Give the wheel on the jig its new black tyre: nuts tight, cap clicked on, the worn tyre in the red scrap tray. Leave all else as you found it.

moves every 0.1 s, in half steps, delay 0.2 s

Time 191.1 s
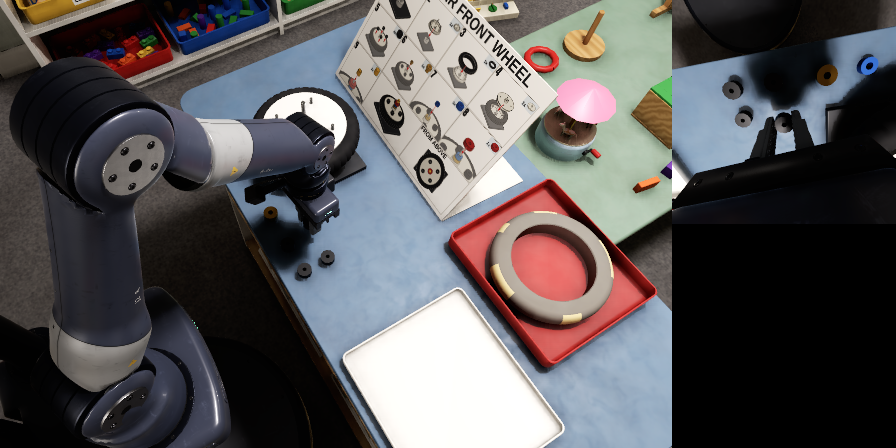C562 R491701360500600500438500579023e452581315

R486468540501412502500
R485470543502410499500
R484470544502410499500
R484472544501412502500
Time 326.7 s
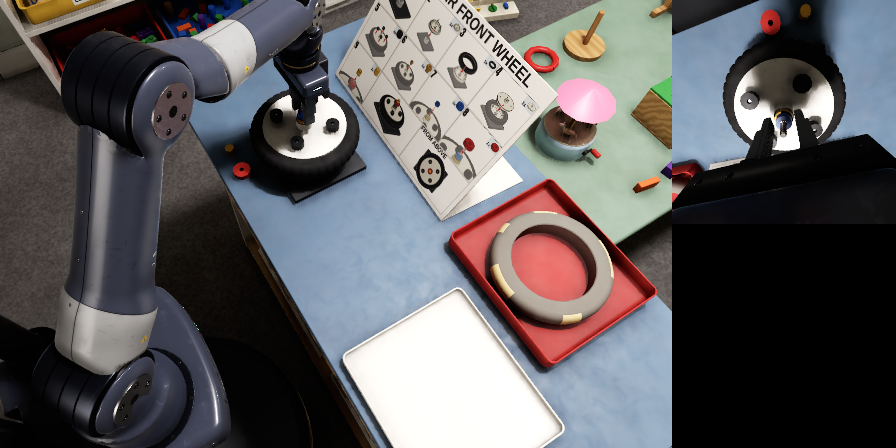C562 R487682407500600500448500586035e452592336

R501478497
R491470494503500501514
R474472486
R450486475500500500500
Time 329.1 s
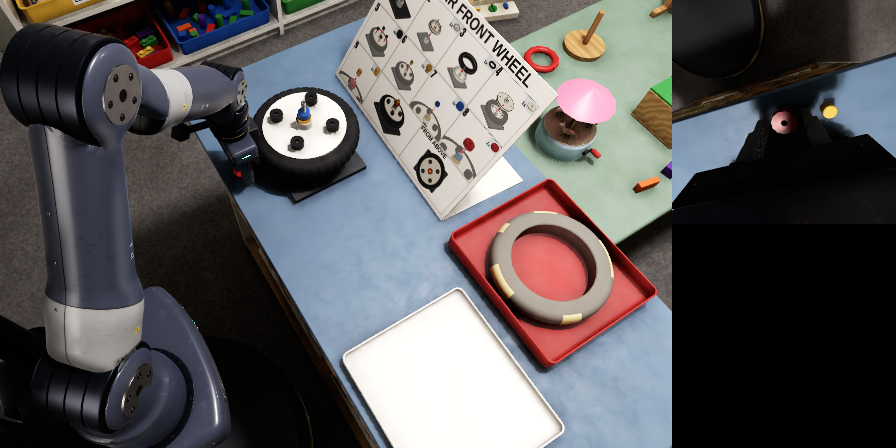C562 R456708393500600500449500586050e440589336

R500498500500500500460
R501498497500500500460
R501498497500500500460
R501498497500500500465
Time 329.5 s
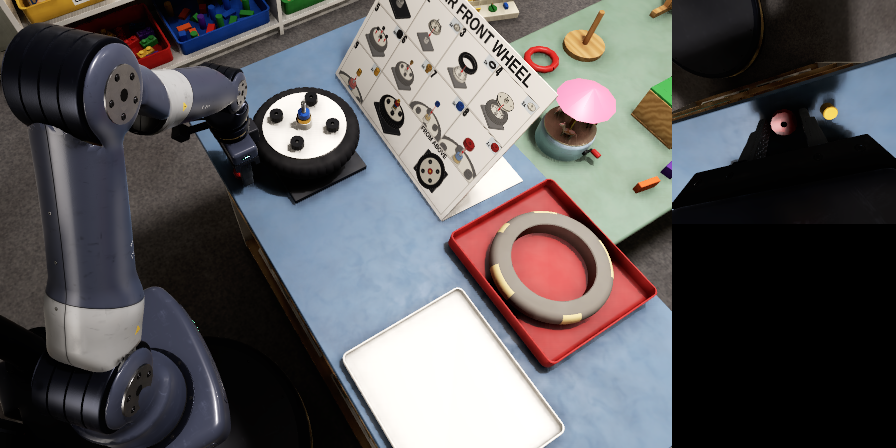C562 R456709393500600500449500586040e440589336

hold
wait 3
R500486500
R500472500500494500500
R501452497500476500500
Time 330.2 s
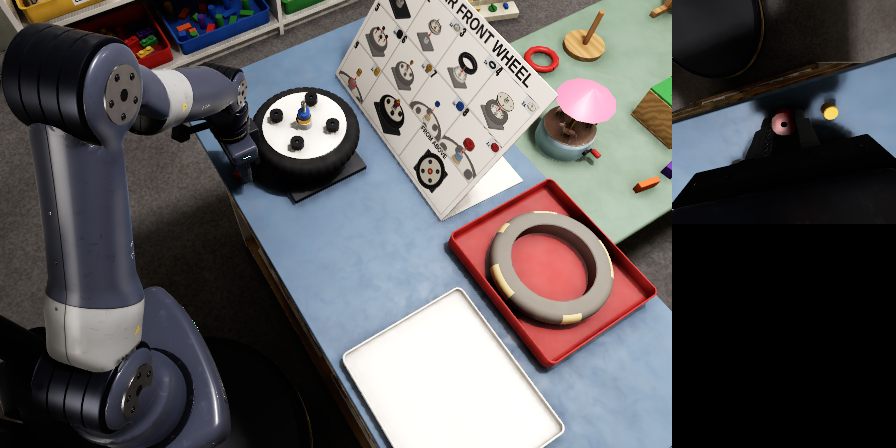C562 R456709393500600500449500586032e440589336

R501438497502456499500
R502432499501434502500
R503438501500420500500
R504442499500414500500
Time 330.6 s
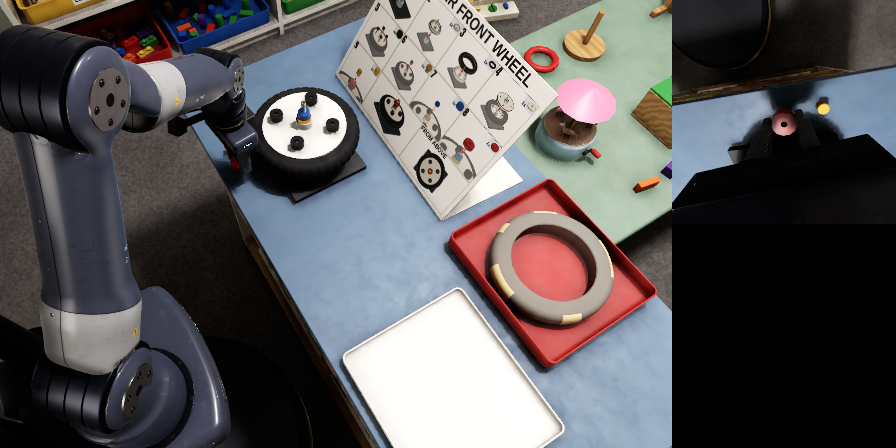C562 R456699393500600500435500576032e439585331

R504442499500412500500
R508440502500410500500
R512440504501410502500
R515442505501410502500
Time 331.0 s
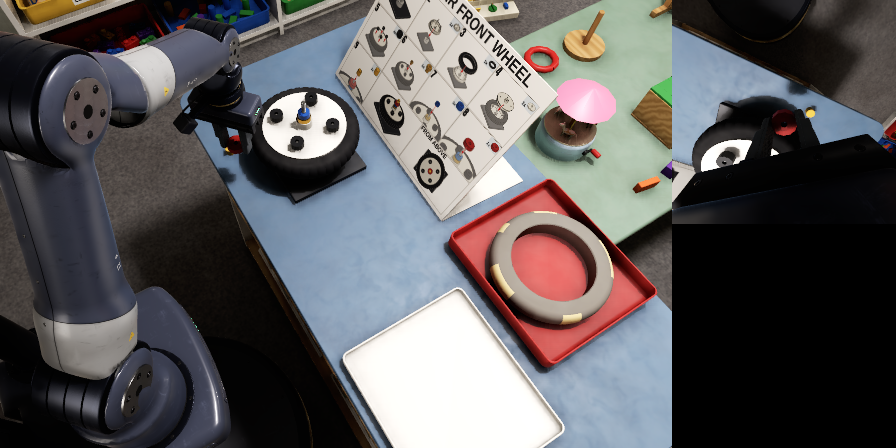C562 R457686393500600500403500523032e437582324

R522446507500410500500
R528452510500410500500
R536458515500412500500
R545466518502410499500
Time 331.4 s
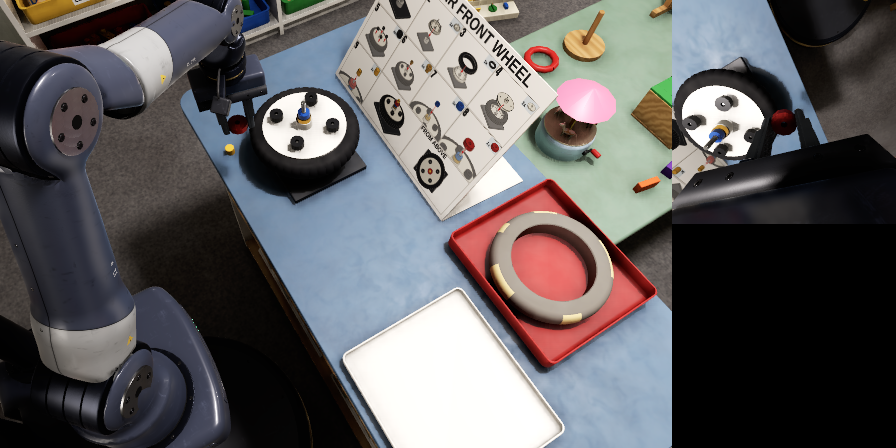C562 R460675395500600500406500465032e437580321

R551476519502410499500
R554486520501410502500
R552494521501410502500
R555498521502412499500
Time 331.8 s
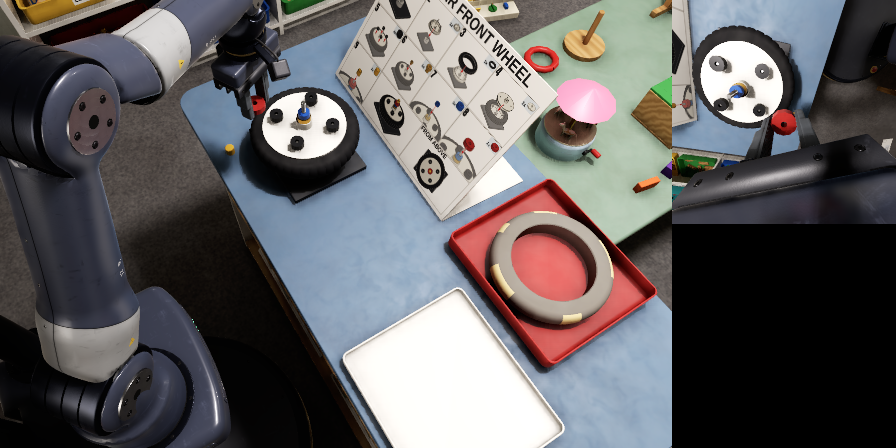C562 R470667399500600500456500410032e441582323

R555502521502418499500
R552512521502434499500
R545518518502456499500
R528518510502478499500
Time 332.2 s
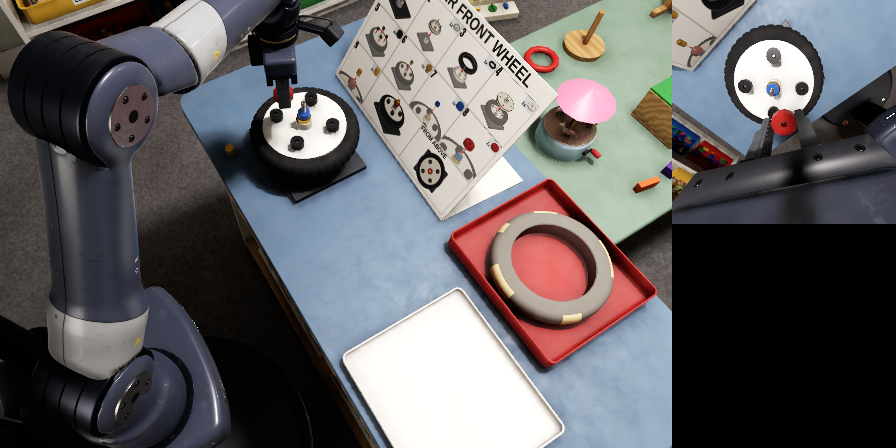C562 R481666404500600500519500402032e447586329

R511516502
R501508497
R499502496500500500500
hold
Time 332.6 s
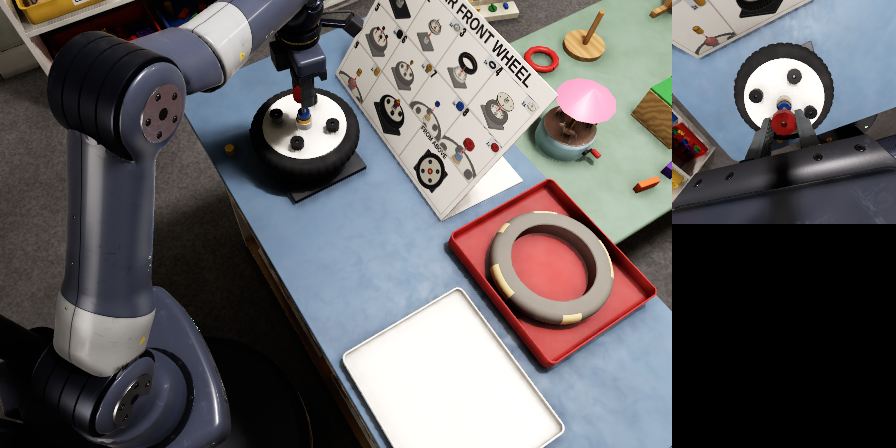C562 R488670407500600500539500408032e451590333

hold
hold
R499502498
R499508498
R501510497
